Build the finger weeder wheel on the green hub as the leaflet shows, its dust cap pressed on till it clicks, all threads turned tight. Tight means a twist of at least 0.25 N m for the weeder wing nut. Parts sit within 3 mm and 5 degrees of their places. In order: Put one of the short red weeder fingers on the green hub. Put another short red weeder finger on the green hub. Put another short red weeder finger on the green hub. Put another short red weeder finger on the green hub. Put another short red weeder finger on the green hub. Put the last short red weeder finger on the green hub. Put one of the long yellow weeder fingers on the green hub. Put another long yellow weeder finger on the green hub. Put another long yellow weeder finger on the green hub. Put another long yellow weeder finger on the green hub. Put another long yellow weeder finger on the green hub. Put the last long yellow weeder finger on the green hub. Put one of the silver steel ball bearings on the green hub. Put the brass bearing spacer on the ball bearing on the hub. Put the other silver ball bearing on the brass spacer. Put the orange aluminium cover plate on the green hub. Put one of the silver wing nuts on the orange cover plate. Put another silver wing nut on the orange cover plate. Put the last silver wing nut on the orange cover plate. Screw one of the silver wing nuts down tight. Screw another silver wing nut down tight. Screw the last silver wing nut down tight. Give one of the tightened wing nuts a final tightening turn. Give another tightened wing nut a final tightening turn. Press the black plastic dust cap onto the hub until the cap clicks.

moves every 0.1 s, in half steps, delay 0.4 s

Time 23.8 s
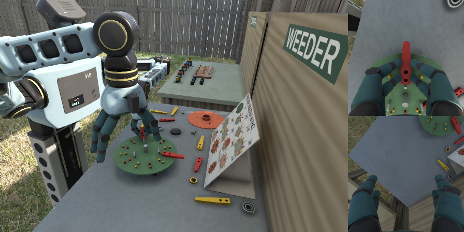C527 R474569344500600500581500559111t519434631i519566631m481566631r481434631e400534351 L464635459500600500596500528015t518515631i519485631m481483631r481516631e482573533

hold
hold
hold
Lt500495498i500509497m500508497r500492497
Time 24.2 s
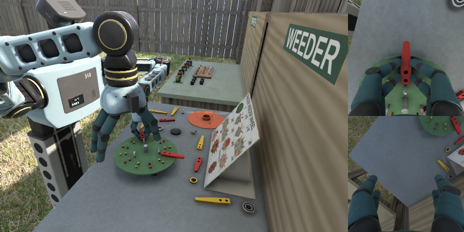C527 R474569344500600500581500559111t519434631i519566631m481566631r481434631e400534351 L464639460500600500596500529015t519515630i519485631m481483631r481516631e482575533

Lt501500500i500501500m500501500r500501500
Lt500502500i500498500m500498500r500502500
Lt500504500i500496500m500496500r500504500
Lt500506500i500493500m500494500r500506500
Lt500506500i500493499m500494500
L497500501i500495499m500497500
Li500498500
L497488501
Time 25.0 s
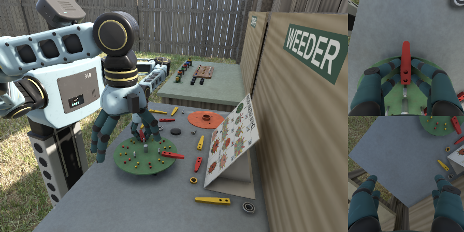C527 R474569344500600500581500559111t519434631i519566631m481566631r481434631e400534351 L464639460500600500596500529021t519518631i519482631m481480631r481519631e482575533

L499466502
L510452518500514500500t500502500i500499500m500499500r500502500
L526454546500538500500
L539468573500558500500r500501500
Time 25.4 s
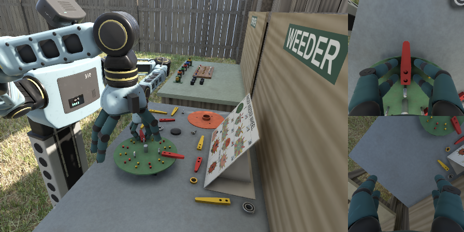C527 R474569344500600500581500559111t519434631i519566631m481566631r481434631e400534351 L464639460500600500596500529031t519523631i519476631m481476631r481523631e482575533

L550486591501570498500
L551500600503574499500
L551512604503574499500
L545518607503574499500
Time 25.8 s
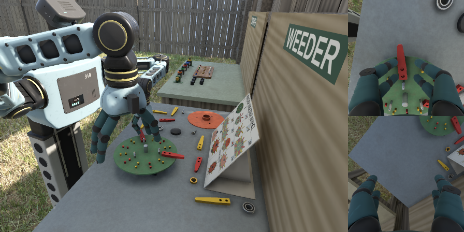C527 R474569344500600500581500559111t519434631i519566631m481566631r481434631e400534351 L467632464500600499599500515034t519525631i519475631m481476631r481525631e480572538

L537524612501576498500
L528526616501576498500
L522530617501576498500
L517530614503576499500
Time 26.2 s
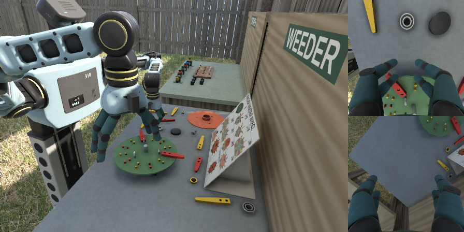C527 R474569344500600500581500559111t519434631i519566631m481566631r481434631e400534351 L476632482500600500596500471034t519525631i519475631m481475631r481525631e468572556

L516532611503576499500
Re504500500 L521532607501576498500e422500527
L527534606501576498500e434500520
L528530597501568498500e450500512
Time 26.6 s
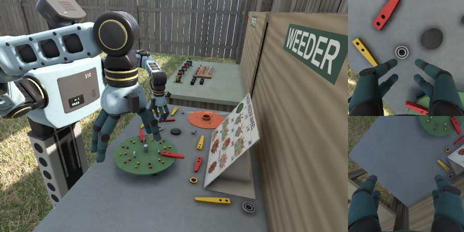C527 R474569344500600500581500559111t519434631i519566631m481566631r481434631e400534351 L481637502500600499572500430034t519525631i519475631m481475631r481525631e450573569

L524526580503558499500e469500504
L516516554501540498500
L508508526
hold
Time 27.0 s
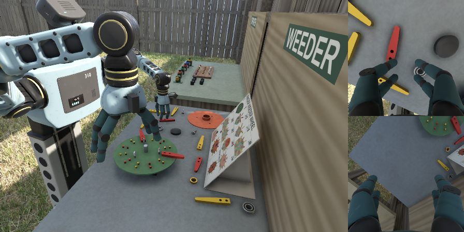C527 R474569344500600500581500559111t519434631i519566631m481566631r481434631e401534351 L486643521500600499533499405034t519525631i519475631m481475631r481525631e435572575

hold
L498498499
hold
L497506501
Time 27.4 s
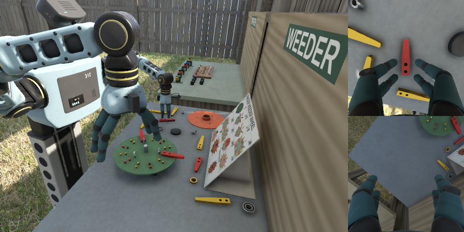C527 R474569344500600500581500559111t519434631i519566631m481566631r481434631e401534351 L489646531500600500511500401034t519525631i519475631m481475631r481525631e430572576

L497522501
L497534501t500496500i500505500m500505500r500495500
L498540499
L497534501t500496500m500505500
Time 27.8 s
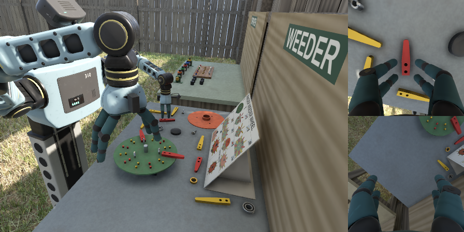C527 R474569344500600500581500559111t519434631i519566631m481566631r481434631e401534351 L489647531500600500511500401034t519525631i519475631m481475631r481525631e430572576

L498520499500502500500t500496500i500505500m500505500r500495500
Lt500496500i500505500m500505500r500496500
Lt500496500i500505500m500505500r500496500
L497498501t500496500i500505500m500502500r500498500
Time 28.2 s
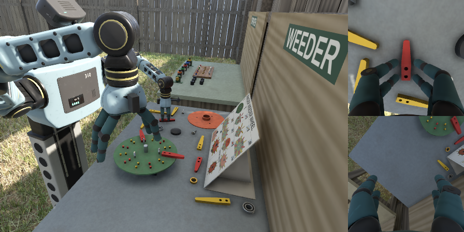C527 R474569344500600500581500559111t519434631i519566631m481566631r481434631e401534351 L489652531500600500511500401027t519522631i519479631m481479631r481521631e432572576

Lt500496500i500505500m500499500r500501500
L498484499500498500500t500499500i500504499m500505499r500495499
L498460496t500495498i500510496m500512496r500489496
L500438474500492500500t500491496i500516493m500518493r500483493
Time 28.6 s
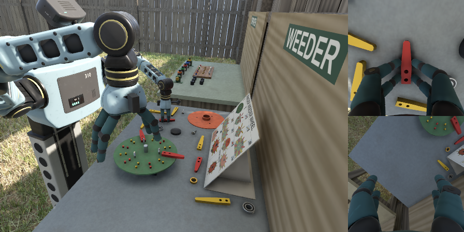C527 R474569344500600500581500559111t519434631i519566631m481566631r481434631e401534351 L489654531500600500510500400018t519518631i519483631m481483631r481519631e433572576

L500430439500484500500t500490496r500483493
L500434401500476500500
L500446381500470500500
L501458372500468500500
L501470369500466500500
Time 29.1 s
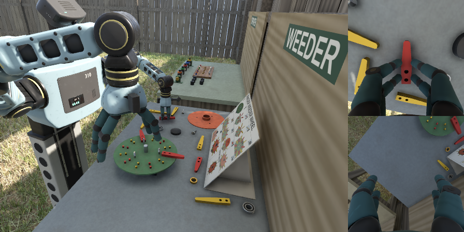C527 R474569345500600500581500559111t519434631i519566631m481566631r481434631e401534351 L489649530500600500512500401016t519517631i519485631m481484631r481517631e432572576

L500478366500464500500
Re502500501 L498486365500464500500e616498418
L498490365498464499500e609494407
L500492366498464499500
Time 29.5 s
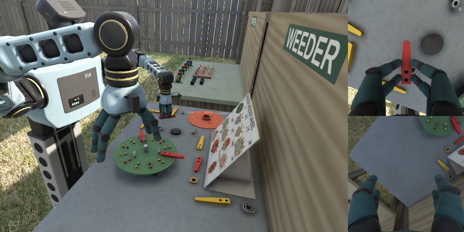C527 R474569344500600500581500559111t519434631i519566631m481566631r481434631e401534351 L489638510500600500528500404015t519516630i519485631m481484631r481517631e445572572

L500494366497464501500
L501496365497466501500
L499498375498468499500
L498500396498472499500
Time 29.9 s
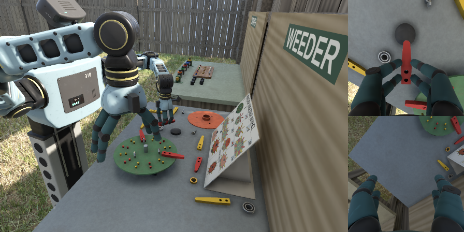C527 R474569344500600500581500559111t519434631i519566631m481566631r481434631e400534351 L490635486500600501549501413015t519516630i519485631m481484631r481517631e466572558

L499500429498480499500
L499500464
hold
hold
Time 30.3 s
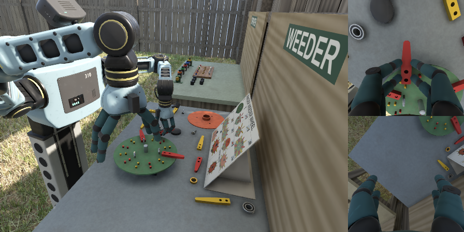C527 R474569344500600500581500559111t519434631i519566631m481566631r481434631e400534351 L490635462500600501566501425015t519516630i519485631m481484631r481517631e481572537

hold
L499500502498500499500
hold
hold
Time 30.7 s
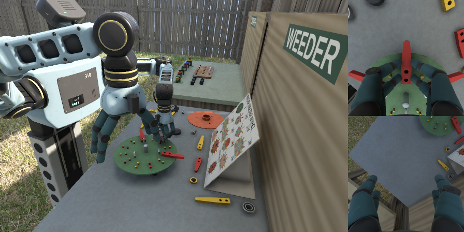C527 R474569344500600500581500559111t519434631i519566631m481566631r481434631e400534351 L490635453500600501572501431015t519516630i519485631m481484631r481517631e484573528

L499506502
L501514503
L501522503
L499524502
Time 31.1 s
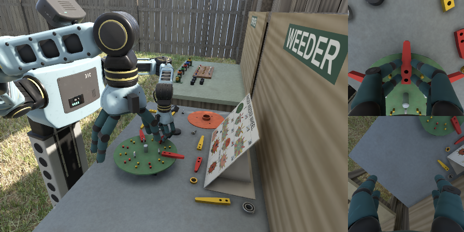C527 R474569344500600500581500559111t519434631i519566631m481566631r481434631e400534351 L490635453500600500572500431015t519516630i519485631m481484631r481517631e484573529

L499518502
hold
L499502502500498500500
hold
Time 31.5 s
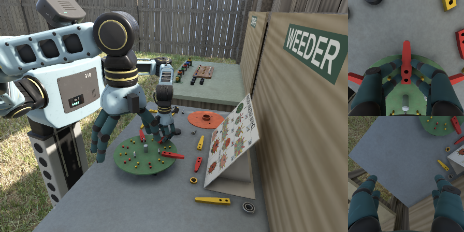C527 R474569344500600500581500559111t519434631i519566631m481566631r481434631e400534351 L490637453500600500572500431015t519516630i519485631m481484631r481517631e484574529

hold
Lt500494498i500512495m500512495r500488496
Lt500498500i500504499m500504499r500496499
Lt500501500i500499500m500499500r500501500
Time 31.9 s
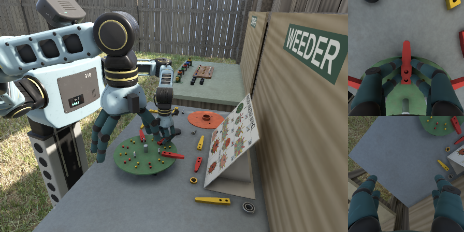C527 R474569344500600500581500559111t519434631i519566631m481566631r481434631e400534351 L490639453500600500572500431015t519516630i519485631m481484631r481517631e484575529

Lt500503500i500497500m500497500r500503500
Lt500505500i500495500m500495500r500505500
Lt500506500i500492500m500493500r500506500
Lt500504500i500494500m500495500r500504500
Lr500502500
L498496499
L500478500e502482497
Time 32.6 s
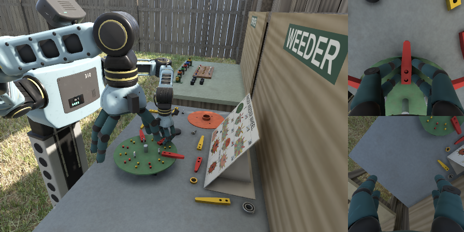C527 R474569344500600500581500559111t519434631i519566631m481566631r481434631e400534351 L490639453500600500573500431021t519519631i519482631m481481631r481520631e484575529

L507458497500498500500t500502500i500498500m500498500r500501500e502476497
L534450483500488500500
L566458465500478500500m500499500
L592478453500470500500r500501500
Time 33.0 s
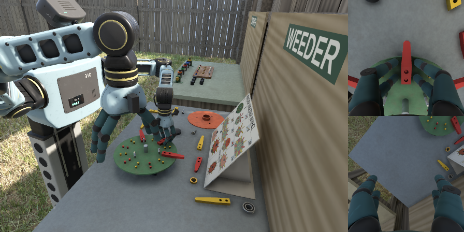C527 R474569344500600500581500559111t519434631i519566631m481566631r481434631e400534351 L490639453500600500573500431031t519523631i519477631m481476631r481524631e484574529

L605496447500466500500
L605514447501466498500
L601532450499466497500
L595550453499468497500
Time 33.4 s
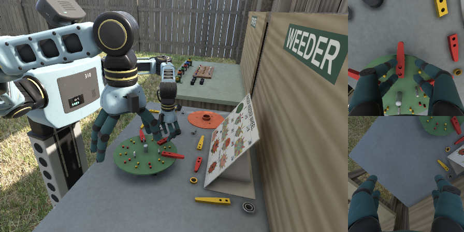C527 R474569344500600500581500559111t519434631i519566631m481566631r481434631e400534351 L498632449500600500578501438034t519525631i519475631m481475631r481524631e485571523

L587562457499470497500
L570562466499476497500
L552554476499482494500
L529534487499490494500
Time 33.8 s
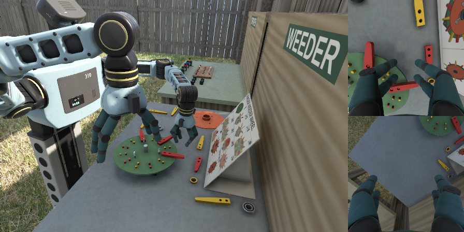C527 R474569344500600500581500559111t519434631i519566631m481566631r481434631e400534351 L515634441499600501588502453034t519525631i519475631m481475631r481525631e487572511

hold
hold
hold
hold
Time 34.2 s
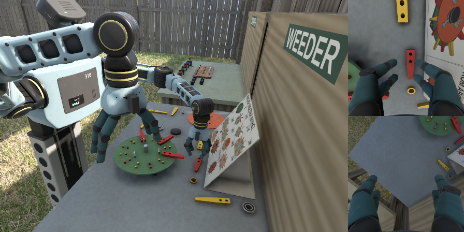C527 R474569344500600500581500559111t519434631i519566631m481566631r481434631e400534351 L528644434498600501595502468034t519525631i519475631m481475631r481525631e485578496

hold
hold
L498498503
L499498506
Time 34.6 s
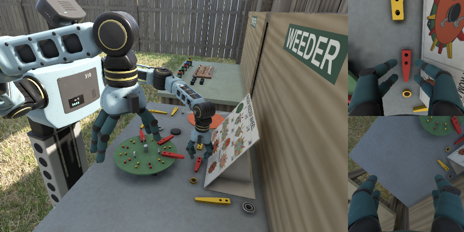C527 R474569344500600500581500559111t519434631i519566631m481566631r481434631e400534351 L530646433500600500595500470034t519525631i519475631m481475631r481525631e485579494

hold
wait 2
L497514501
L497530501t500496500i500505500m500505500r500495500
L496542502
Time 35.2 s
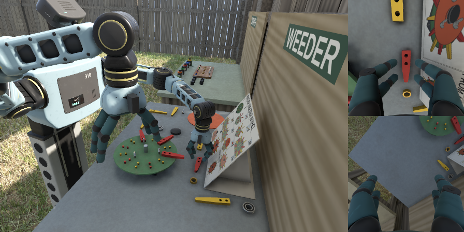C527 R474569344500600500581500559111t519434631i519566631m481566631r481434631e400534351 L530646433500600500595500470034t519525631i519475631m481475631r481525631e485579495

L498542503i500505500m500505500
L498528503t500496500i500505500m500505500r500495500
Lt500496500i500505500m500505500r500495500
Li500505500m500505500r500495500
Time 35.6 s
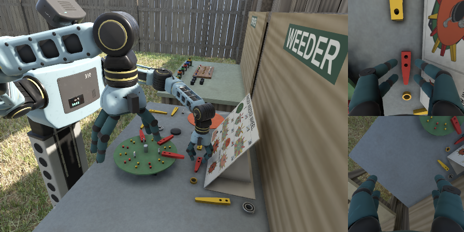C527 R474569344500600500581500559111t519434631i519566631m481566631r481434631e400534351 L530649433500600500595500469031t519524631i519476631m481477631r481523631e485580494

Lt500496500i500505500m500505500r500495500
Lt500499500i500503499m500503499r500498499
L497494501t500495499i500508497m500509497r500492497
L497472501t500492497i500515494m500515494r500486494
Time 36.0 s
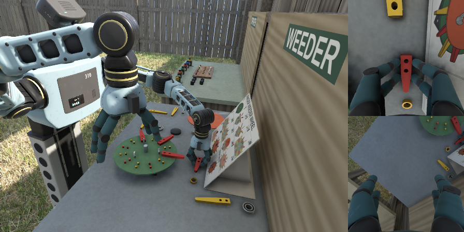C527 R474569344500600500581500559111t519434631i519566631m481566631r481434631e400534351 L530654433500600500595500470021t519519631i519482631m481482631r481518631e484583493

L496444500500498500500t500490496i500516493m500516493r500483493
L483414494500494500500
L463396484500488500500
L435400472499480502500
L412416460499472502500
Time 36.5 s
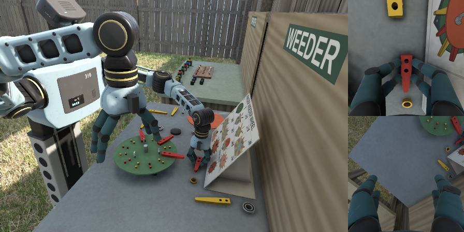C527 R474569344500600500581500559111t519434631i519566631m481566631r481434631e400534351 L530653433500600500595500470018t519518631i519484631m481484631r481517631e484582493

L395444450501466503500
L385468443502462501500
L380490440502460501500
L378508442499460502500
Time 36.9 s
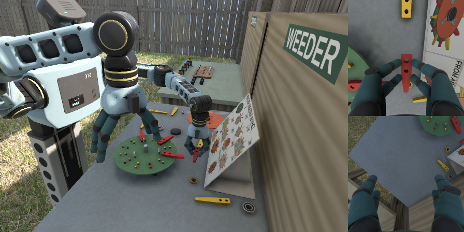C527 R474569344500600500581500559111t519434631i519566631m481566631r481434631e400534351 L523635430500600500598500478017t519517630i519484631m481485631r481516631e486573497

L378520442499460502500e491502454
L382526444499462502500
L397524451499468502500
L420520463499474502500
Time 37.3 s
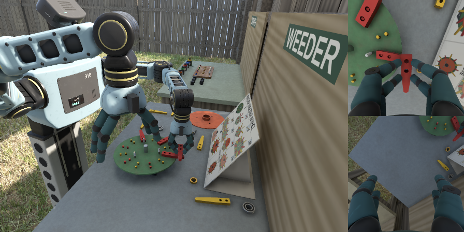C527 R474569344500600500581500559111t519434631i519566631m481566631r481434631e400534351 L505629421501600500600499498017t519517630i519484631m481485631r481516631e486571495

L453510478
L479504492
hold
hold
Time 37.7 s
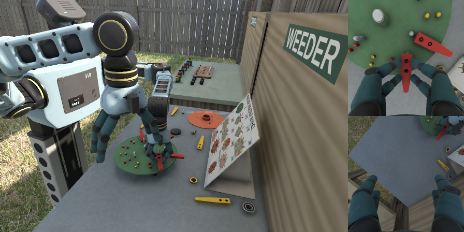C527 R474569344500600500581500559111t519434631i519566631m481566631r481434631e400534351 L483634409501600500597499523017t519517630i519484631m481485631r481516631e483572485

hold
L498506503500498500500
L498514503
L498522503500498500500
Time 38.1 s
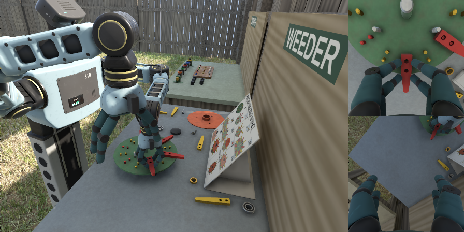C527 R474569344500600500581500559111t519434631i519566631m481566631r481434631e400534351 L479635407500600500596500528017t519517630i519484631m481485631r481516631e482573483

L498524503
L498518503
hold
hold
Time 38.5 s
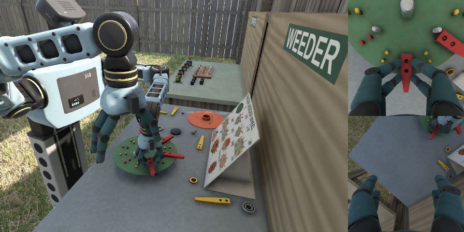C527 R474569344500600500581500559111t519434631i519566631m481566631r481434631e400534351 L479636407500600500596500528017t519517630i519484631m481485631r481516631e482573483

hold
Lt500495498i500507497m500507497r500492497
Lt500499500i500499500m500499500r500499500
Lt500502500i500498500m500498500r500502500
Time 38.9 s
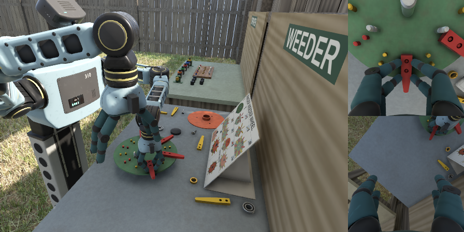C527 R474569344500600500581500559111t519434631i519566631m481566631r481434631e400534351 L479639407500600500596500529017t519517630i519484631m481485631r481516631e482575483

Lt500504500i500496500m500496500r500504500
Lt500505500r500505500
Li500497500m500497500
Lt500502500i500497500m500496500r500503500
Li500497500r500502500
L501486503m500497500
L501466503t500501501r500501500
L499448502
